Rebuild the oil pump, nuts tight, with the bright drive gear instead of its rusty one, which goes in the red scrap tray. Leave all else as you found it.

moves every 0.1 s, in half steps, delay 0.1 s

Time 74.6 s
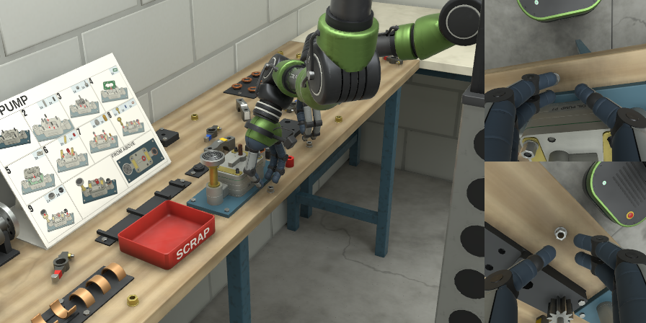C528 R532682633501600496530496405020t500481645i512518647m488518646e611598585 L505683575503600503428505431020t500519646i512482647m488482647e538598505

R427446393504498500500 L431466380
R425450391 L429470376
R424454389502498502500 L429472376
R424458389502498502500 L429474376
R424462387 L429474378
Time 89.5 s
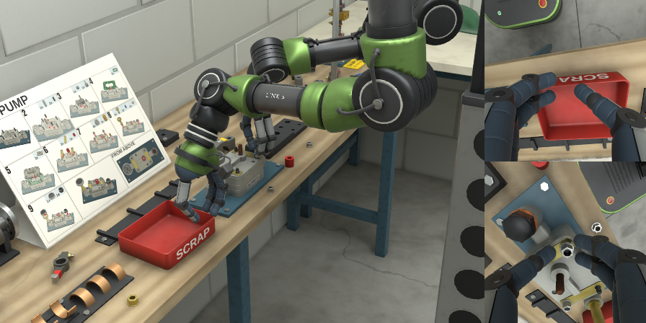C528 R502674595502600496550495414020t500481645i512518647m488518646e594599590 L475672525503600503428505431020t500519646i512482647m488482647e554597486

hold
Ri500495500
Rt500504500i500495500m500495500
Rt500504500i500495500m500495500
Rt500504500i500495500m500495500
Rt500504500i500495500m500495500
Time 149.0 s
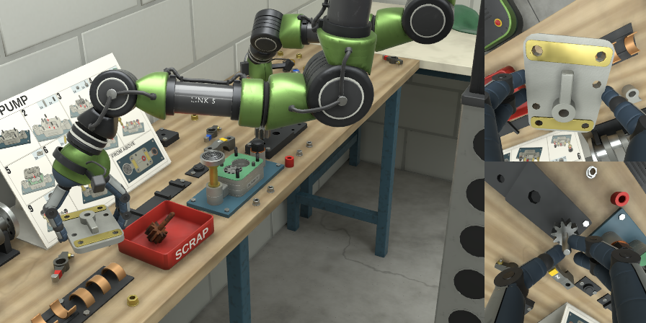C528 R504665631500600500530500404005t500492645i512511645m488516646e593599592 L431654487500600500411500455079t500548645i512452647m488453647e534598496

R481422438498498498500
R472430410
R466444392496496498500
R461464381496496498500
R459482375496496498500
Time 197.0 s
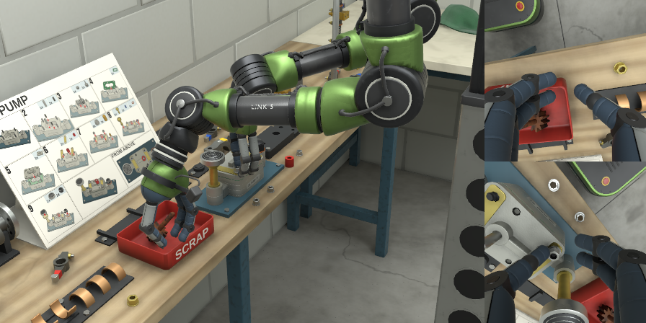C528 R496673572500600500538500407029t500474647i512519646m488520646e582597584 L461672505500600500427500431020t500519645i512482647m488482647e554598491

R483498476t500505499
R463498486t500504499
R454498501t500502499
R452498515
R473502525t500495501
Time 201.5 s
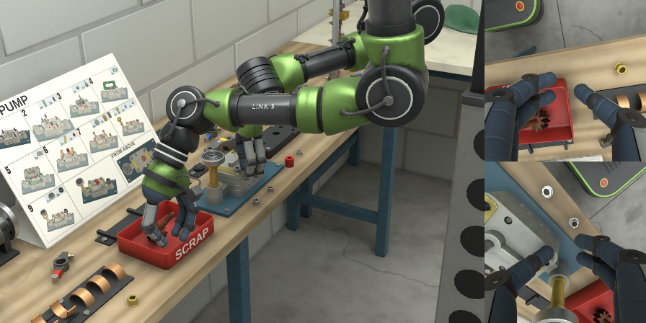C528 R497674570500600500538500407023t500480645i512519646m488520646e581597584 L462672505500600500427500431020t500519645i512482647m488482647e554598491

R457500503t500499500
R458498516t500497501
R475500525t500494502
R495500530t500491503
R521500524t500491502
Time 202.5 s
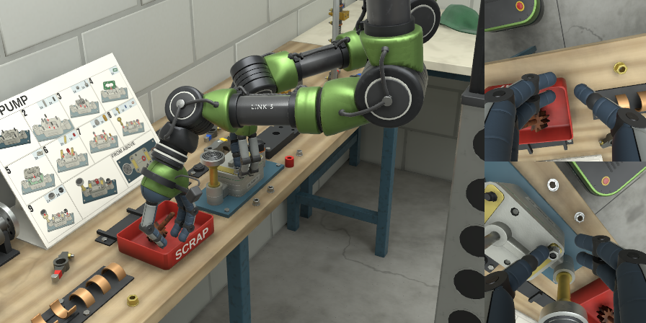C528 R496674572500600500537500407029t500473647i512519646m488520646e581597584 L461672505500600500427500431020t500519645i512482647m488482647e554598491

R483498476t500506498
R463498486
R452498497t500503499
R445496504
R455498507t500496502
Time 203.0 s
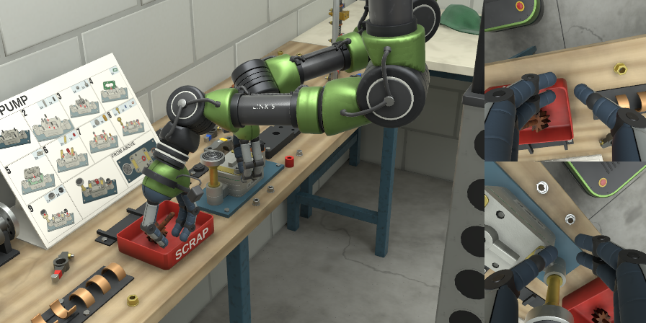C528 R493674568500600500537500407018t500485644i512519646m488520646e576596582 L462672505500600500427500431020t500519645i512482647m488482647e554598491

Rt500495502
hold
hold
hold
hold
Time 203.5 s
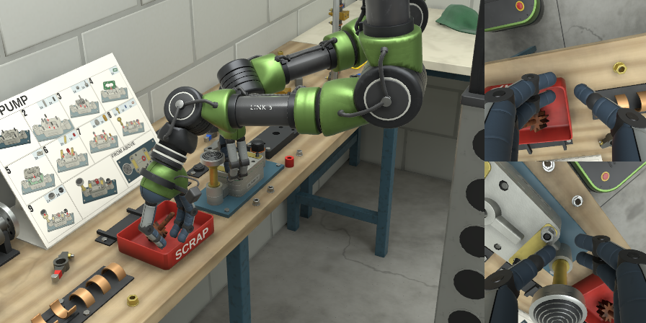C528 R488674569500600500538500407022t500480646i512519646m488520646e573595582 L461672505500600500427500431020t500519645i512482647m488482647e554598491

R504488504500488500500
R503480508500472500500t500504499i500498500m500498500
R506480515500450500500t500501500i500499500
R510488521500432500500t500503499i500498500
R512496523500420500500t500499500i500500501
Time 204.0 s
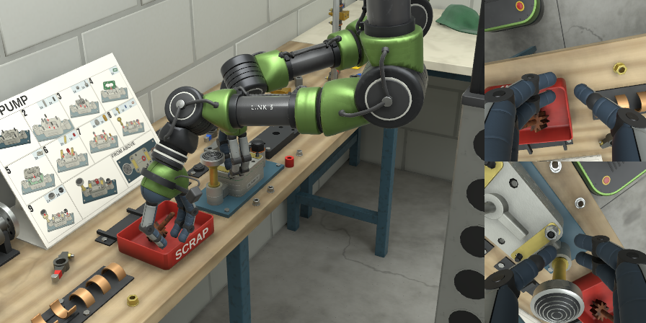C528 R489672570500600500552500414019t500482645i512518646m488518646e578596584 L461672505501600500427500431020t500519645i512482647m488482647e554598491

R511500525500416502500
R510504523502420502500
R508508521502432502500
R504514515500452502500i500500499
R505518509
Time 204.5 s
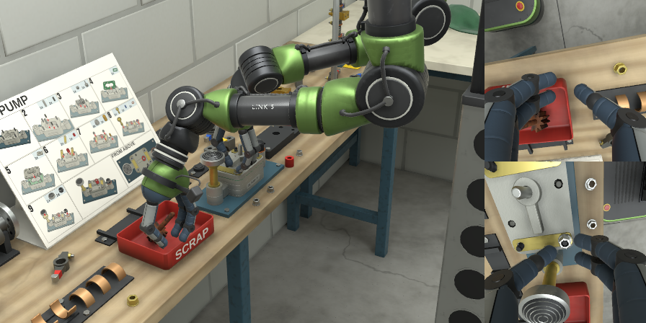C528 R490672574500600500585500448019t500482645i512518647m488518646e586598587 L461672505500600500427500431020t500519645i512482647m488482647e554598491

hold
R504508500
hold
hold
hold
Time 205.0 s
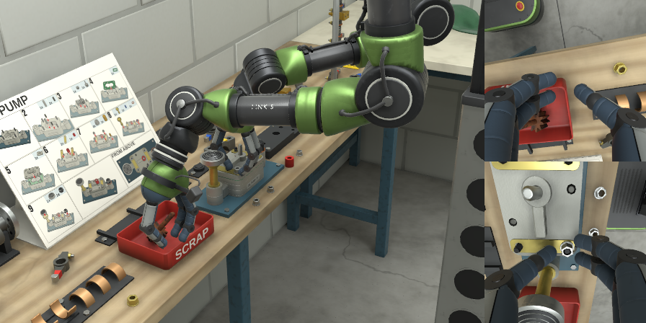C528 R490675576500600499591500458019t500482645i512518646m488518646e588598588 L461672505500600500427500431020t500519645i512482647m488482647e554598491

Rt500503500i500497500m500496500
Rt500504500i500496500
Rm500496500
Rt500504500i500496500m500495500
Rt500504500i500496500
Rt500504500i500496500m500495500
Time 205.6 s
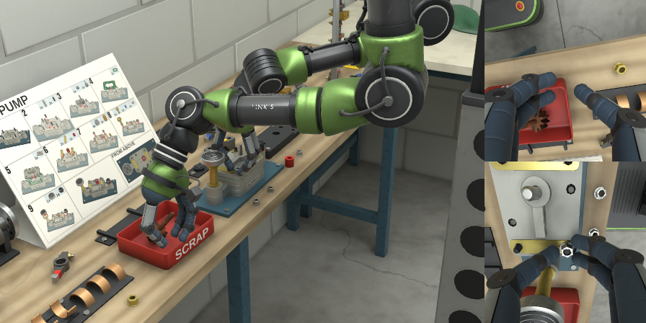C528 R490675576500600500591500458010t500486645i512514646m488513646e588598588 L461672505500600500427500431020t500519645i512482647m488482647e554598491

Rt500504500i500496500m500495500
Rt500499500i500496500m500495500
Ri500496500m500495500
Ri500496500m500501500
Ri500495500
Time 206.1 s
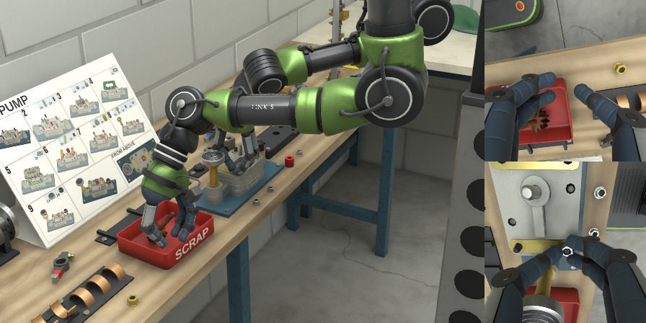C528 R490675575500600499591500458004t500487645i512509646m488507647e588598588 L461672505500600500427500431020t500519645i512482647m488482647e554598491

Rt500504499i500498499m500497499
Rt500510496i500494497m500491497
Rt500512495i500494496m500489496
Rt500512495i500493496m500486495
Rt500511495i500494497m500486494
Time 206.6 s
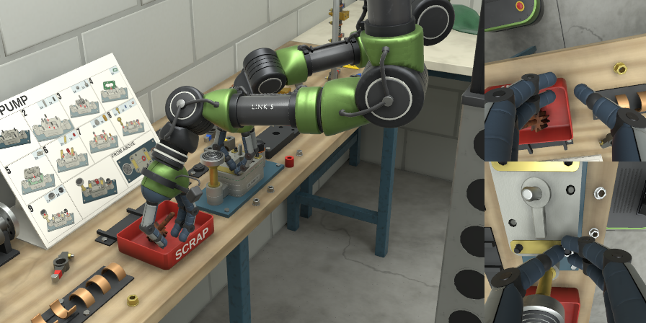C528 R490675576500600499591500458000t500492643i512503644m488508647e588598588 L461672505500600500427500431020t500519645i512482647m488482647e554598491

Rt500512494i500493497m500484493
Rt500514493i500492496m500483492
Rm500482491
Ri500492496m500483492
hold
R504504500500504500500
R504504500500524500500
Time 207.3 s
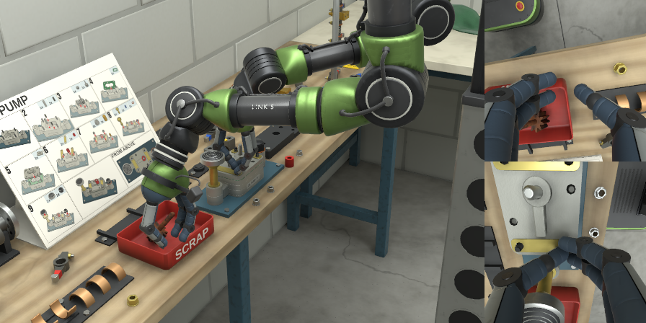C528 R490674576500600500591500458000t500495641i512501643m488508648e588598588 L461672505500600500427500431020t500519645i512482647m488482647e554598491

R504504500500548500500
R504504500500568500500
R504504500500578500500
R506504503500582500500
R506504503500582498500
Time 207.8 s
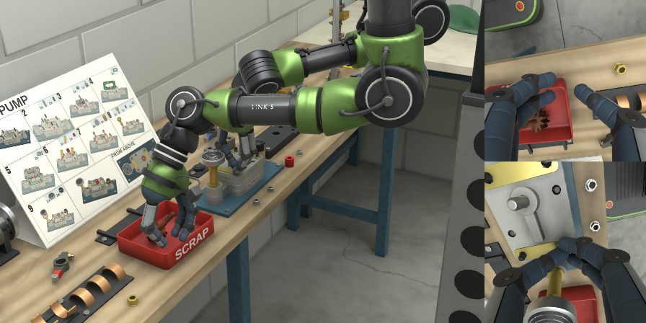C528 R490674576499600500575500434000t500495641i512501643m488508647e585598587 L461672505500600500427500431020t500519645i512482647m488482647e554598491

R506504501500584498500
R508504501500580498500
R508502499500560500500t500509496m500495497
hold
hold
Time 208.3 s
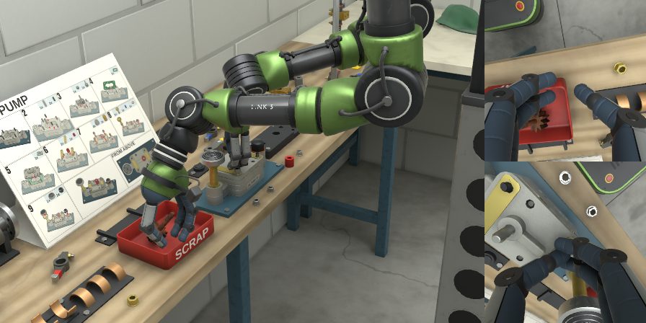C528 R490674576500600500530500405000t500497641i512497641m488498643e576596584 L461672505500600500427500431020t500519645i512482647m488482647e554598491

hold
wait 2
Rt500506497i500499500m500496498
Rt500497501i500508502m500506501
Rt500487504i500517504m500516503
Rt500484505i500520505m500520504
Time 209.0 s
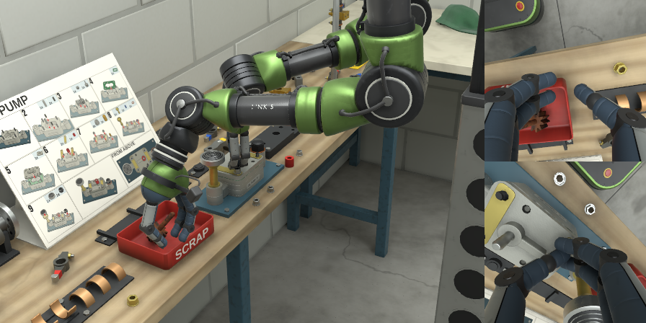C528 R490674576499600500526500403000t500497641i512498642m488498643e575596584 L461672505500600500427500431020t500519645i512482647m488482647e554598491

hold
Ri500519506m500522506
Ri500517505m500522506
Ri500508502m500519505
Rm500516504
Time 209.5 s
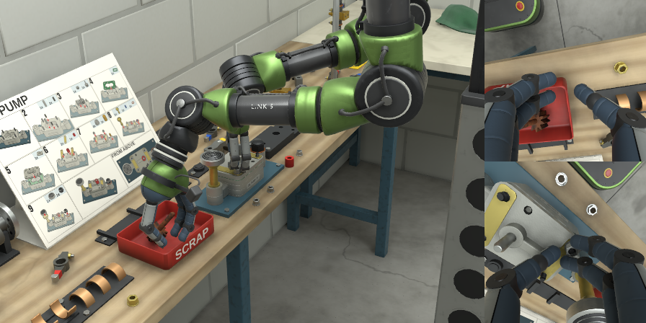C528 R490674576500600500525500403012t500485644i512518647m488509644e575596583 L461672505500600500427500431020t500519645i512482647m488482647e554598491

Rm500504501
hold
hold
R500492500
R500480496
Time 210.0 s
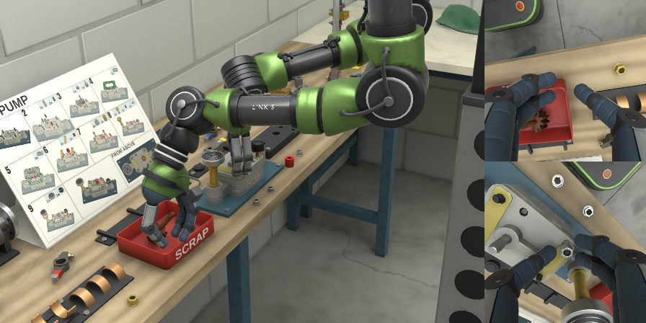C528 R491674576500600500526500403020t500481646i512519647m488518646e575596584 L461672505500600500427500431020t500519645i512482647m488482647e554598491

R500470486
R497470474
R497476470
R496486477
hold
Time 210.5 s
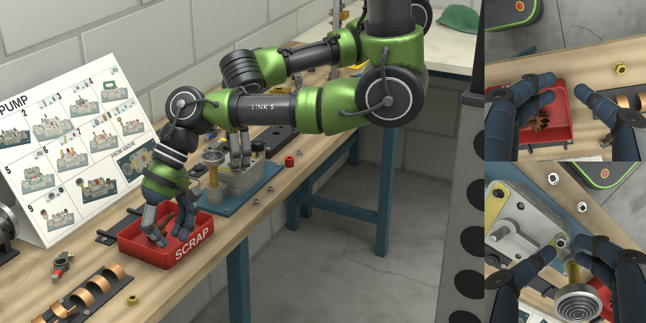C528 R490670572500600500526500404020t500481646i512519647m488518646e575596583 L461672505500600500427500431020t500519645i512482647m488482647e554598491

hold
hold
hold
R504492502500484500500
R504486504500466500500
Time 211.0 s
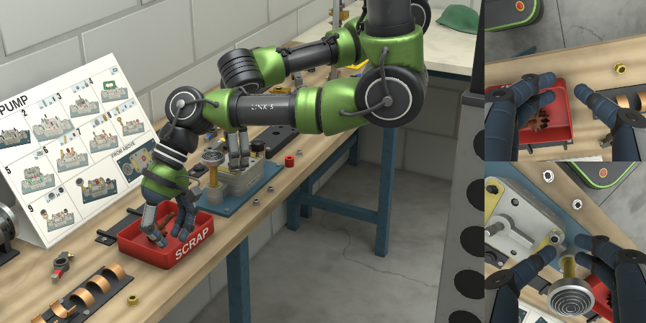C528 R490669571500600500527500404020t500481646i512519647m488518646e575595582 L461672505500600500427500431020t500519645i512482647m488482647e554598491

R505492511500440500500
R505502513500418500500
R504512517500404500500
R504516517500398502500
R502520516500404502500
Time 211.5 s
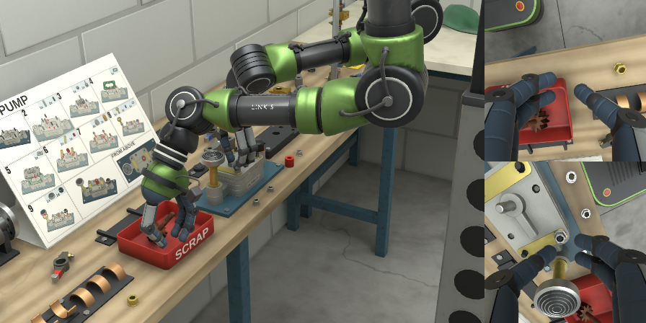C528 R490670574501600500571499429020t500481646i512519647m488518646e583597586 L461672505500600500427500431020t500519645i512482647m488482647e554598491

R502522514500416504500
R501522510502442502500
R503522506
R502516502
hold
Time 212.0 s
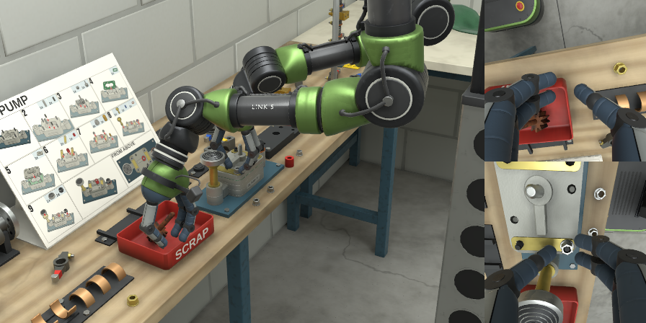C528 R490674576500600500592500461020t500481646i512519647m488518646e588598588 L461672505500600500427500431020t500519645i512482647m488482647e554598491

hold
hold
hold
Rt500505500i500495500m500495500
hold
Rt500505500i500495500
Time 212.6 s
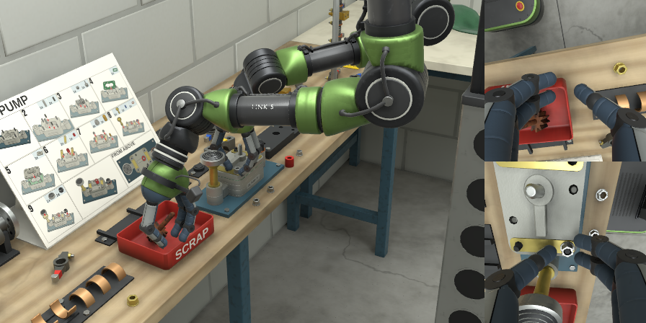C528 R490675576500600500592500461014t500484646i512516647m488515647e588598588 L461672505500600500427500431020t500519645i512482647m488482647e554598491

Rt500505500i500495500m500495500
Rt500505500i500495500m500495500
Rt500505500i500495500m500495500
Rt500506500i500495500m500495500
Rt500506500i500495500m500495500
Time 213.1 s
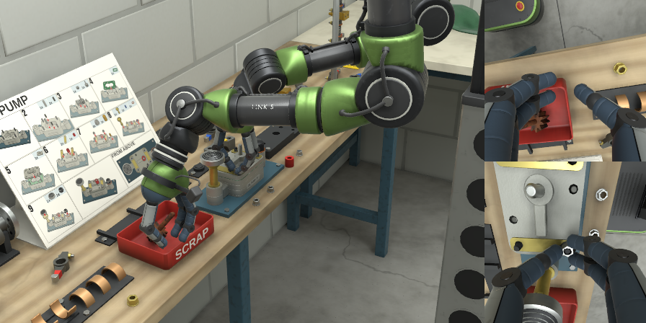C528 R490674575500600500592500461003t500489646i512509647m488509647e588598588 L461672505500600500427500431020t500519645i512482647m488482647e554598491

Rt500504500i500497500m500497500
Rt500509496i500493497m500493497
R504502500t500515492i500488495m500488495
Rt500518490i500487494m500484493
Rt500518490i500488494m500484492
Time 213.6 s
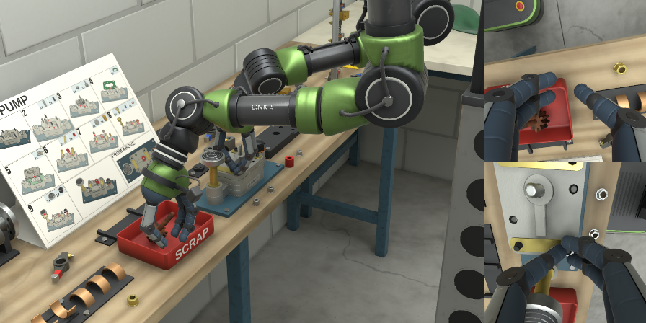C528 R490675575500600500592500461000t500493645i512504646m488508647e588598588 L461672505500600500427500431020t500519645i512482647m488482647e554598491

Rt500519490i500487494m500483492
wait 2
R506500501500524502500
R506502501500550502500
R506502501500570500500
R506500501500580500500
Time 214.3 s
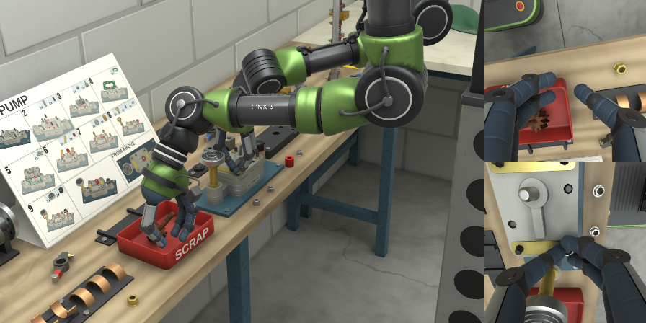C528 R490674576500600500584500445000t500496644i512500644m488509648e586598587 L461672505500600500427500431020t500519645i512482647m488482647e554598491

R508502501500582500500i500492496
R510506499500580500500m500492496
R512510497500560498500i500496498
hold
hold
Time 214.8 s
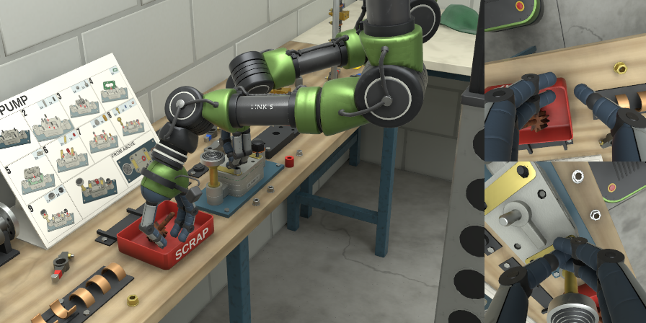C528 R489673576499600500553501415000t500499642i512496642m488497642e581597585 L461672505500600500427500431020t500519645i512482647m488482647e554598491

hold
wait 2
Rt500511494i500497498m500496498
R512508497t500504497i500504500m500503500
Rt500491501i500515503m500514503
Rt500481503i500523505m500522505
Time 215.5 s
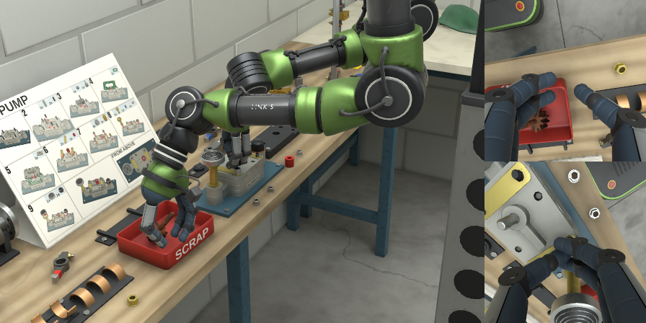C528 R490673576499600500549501413000t500498641i512497642m488498642e579597585 L461672505500600500427500431020t500519645i512482647m488482647e554598491

Rt500481503i500523505m500522505
Rt500481504i500522506m500520505
Rt500490502i500516504m500510502
Rt500497501i500505501m500503500
Rt500499501i500501500
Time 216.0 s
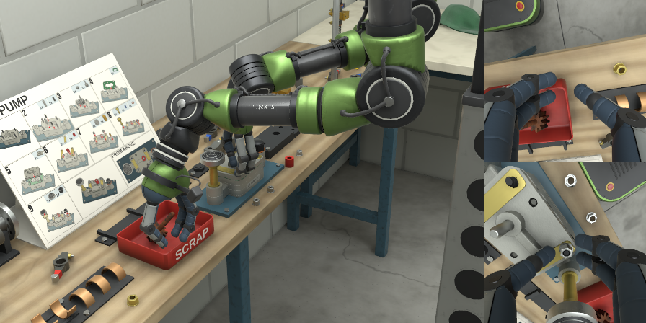C528 R491674576500600500549500413024t500480644i512521647m488520647e580597585 L461672505500600500427500431020t500519645i512482647m488482647e554598491

Rt500500501i500499500m500499500
R502498500i500498500
R502488498m500499500
R505476492
R504470480t500500501i500499500m500499500
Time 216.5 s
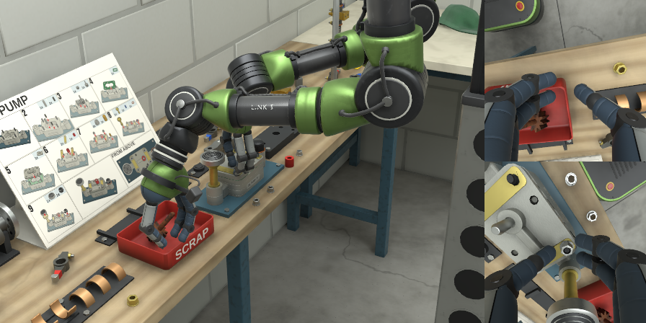C528 R491673575500600500549500413022t500480645i512519647m488519647e580597585 L461672505500600500427500431020t500519645i512482647m488482647e554598491

R505472470
R503482472t500501500m500499500
hold
hold
R502498498
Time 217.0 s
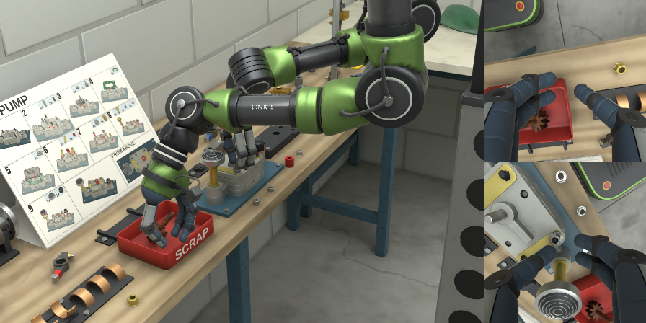C528 R491670571500600500549500413020t500481646i512518647m488518647e580597584 L461672505500600500427500431020t500519645i512482647m488482647e554598491

hold
hold
R502490502500488500500
R501486506500472500500
R501490510500450500500
R502502514500434500500
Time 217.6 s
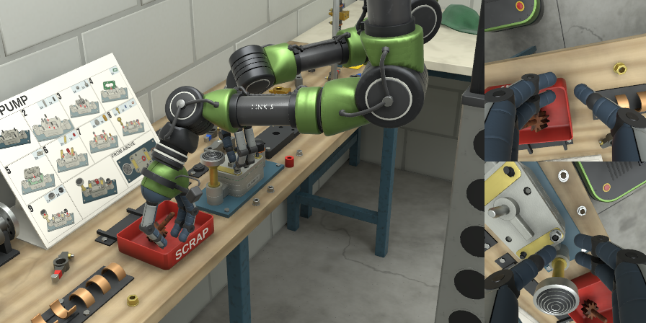C528 R491668572500600500559500419020t500481645i512518647m488518647e582597585 L461672505500600500427500431020t500519645i512482647m488482647e554598491

R500512516500422502500
R500518516500418502500
R498520516500422502500
R500522514500432502500
R499522510500452502500
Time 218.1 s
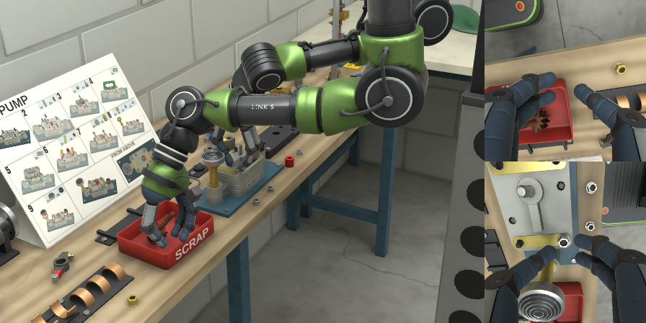C528 R491671574501600500589499454020t500481645i512518647m488518647e587598588 L461672505500600500427500431020t500519645i512482647m488482647e554598491

R501522506
R502516502
hold
hold
hold
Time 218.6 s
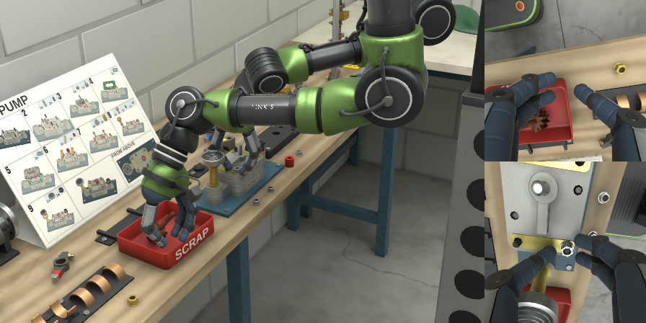C528 R490675575500600500595500469020t500481645i512518647m488518647e589598589 L461672505500600500427500431020t500519645i512482647m488482647e554598491

hold
Rt500505500i500494500m500495500
hold
Rt500505500m500495500
Rt500505500i500494500m500495500
Rt500505500i500494500m500495500
Rt500505500i500494500m500495500
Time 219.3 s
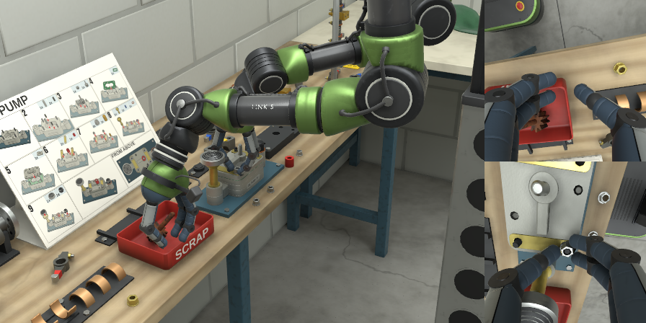C528 R490675575500600500595500469008t500487646i512512647m488512647e589598589 L461672505500600500427500431020t500519645i512482647m488482647e554598491

Rt500499500i500494500m500494500
Rt500498500m500494500
Rt500504498i500496498m500497498
Rt500514495i500492496m500491496
Rt500520491i500488493m500486493
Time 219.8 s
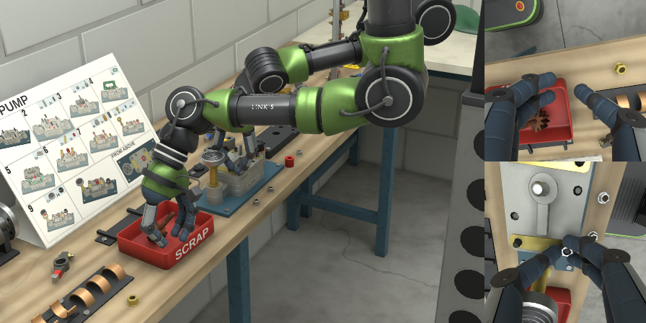C528 R490675575500600500595500469001t500489645i512505647m488508647e589598589 L461672505500600500427500431020t500519645i512482647m488482647e554598491

Rt500520490i500486493m500485492
Rm500484492
hold
R504500498m500483492
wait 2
R504500498500524500500
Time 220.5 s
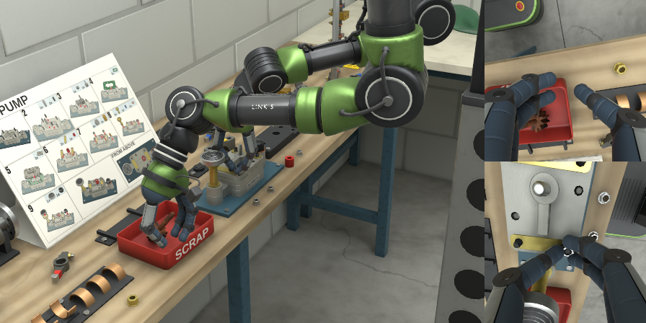C528 R490675576500600500595500469000t500490645i512506647m488509647e589598589 L461672505500600500427500431020t500519645i512482647m488482647e554598491

R504500500500548500500
R504500500500570500500
R504500500500580502500
R504500500502584502500
R504498500502580502500
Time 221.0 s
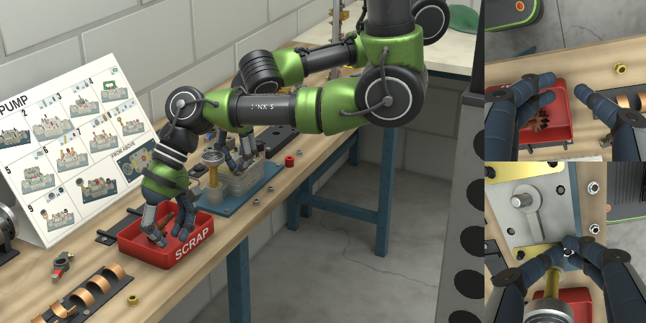C528 R490674576500600499576499435000t500495643i512500644m488508646e584598587 L461672505500600500427500431020t500519645i512482647m488482647e554598491

R506500501502560502500t500513493i500493496m500486493
hold
Rt500511495m500495497
hold
hold
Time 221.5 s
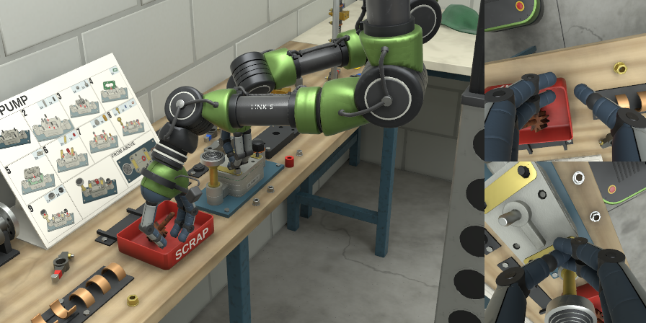C528 R490673576499600500556501417000t500498641i512496642m488500643e581597585 L461672505500600500427500431020t500519645i512482647m488482647e554598491

hold
Rm500495497
Rt500505497i500503500m500500499
Rt500492501i500514503m500511502
Rt500483504i500522505m500518504
Rt500482504i500522505m500518504
hold
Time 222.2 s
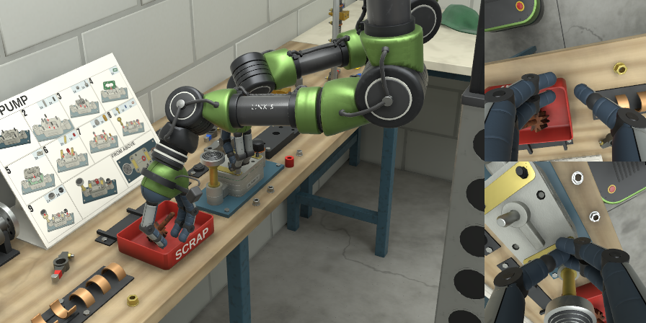C528 R490674576499600500556501417000t500491642i512503642m488510645e581597585 L461672505500600500427500431020t500519645i512482647m488482647e554598491

Ri500512503
Ri500504501m500501500
Rt500499500i500501500
hold
R502496500t500500501i500499500
